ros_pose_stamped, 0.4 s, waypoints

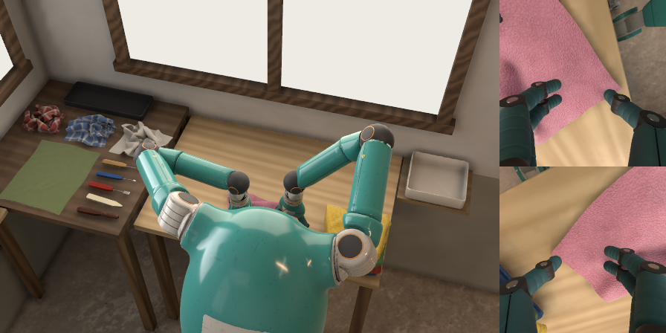R 342 -3 801, 1 4 -100, 31 95 5, 57, tips 0 -38 145, 12 37 147, -12 37 147. L 292 153 800, 2 0 -100, -91 42 -2, 58, tips 0 38 145, 12 -37 147, -12 -37 147. Base. Camera -783 -255 2407, 63 21 -75, 30 -95 -2
right_pose: {position: {x: 0.3423, y: -0.0033, z: 0.8012}, orientation: {x: 0.159, y: 0.987, z: 0.022, w: 0.003}}
right_gripper: {position: 0.0574}
right_thumb: {thumb_x: 0.0000, thumb_y: -0.0377, thumb_z: 0.1454}
right_index: {index_x: 0.0115, index_y: 0.0367, index_z: 0.1468}
right_middle: {middle_x: -0.0115, middle_y: 0.0368, middle_z: 0.1470}
left_pose: {position: {x: 0.2924, y: 0.1528, z: 0.8001}, orientation: {x: -0.539, y: 0.842, z: -0.006, w: 0.009}}
left_gripper: {position: 0.0575}
left_thumb: {thumb_x: 0.0000, thumb_y: 0.0378, thumb_z: 0.1454}
left_index: {index_x: 0.0115, index_y: -0.0368, index_z: 0.1471}
left_middle: {middle_x: -0.0115, middle_y: -0.0368, middle_z: 0.1469}
base: {forward: 0.0000, left: 0.0000, turn_left: 0.000}

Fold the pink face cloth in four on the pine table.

right_pose: {position: {x: 0.3433, y: -0.0022, z: 0.7804}, orientation: {x: 0.164, y: 0.986, z: 0.019, w: 0.005}}
right_gripper: {position: 0.0573}
right_thumb: {thumb_x: 0.0000, thumb_y: -0.0380, thumb_z: 0.1455}
right_index: {index_x: 0.0115, index_y: 0.0373, index_z: 0.1468}
right_middle: {middle_x: -0.0115, middle_y: 0.0372, middle_z: 0.1470}
left_pose: {position: {x: 0.2820, y: 0.1576, z: 0.7798}, orientation: {x: -0.518, y: 0.855, z: -0.012, w: 0.013}}
left_gripper: {position: 0.0582}
left_thumb: {thumb_x: 0.0000, thumb_y: 0.0384, thumb_z: 0.1454}
left_index: {index_x: 0.0115, index_y: -0.0372, index_z: 0.1471}
left_middle: {middle_x: -0.0115, middle_y: -0.0372, middle_z: 0.1469}
base: {forward: -0.0002, left: -0.0002, turn_left: 0.000}
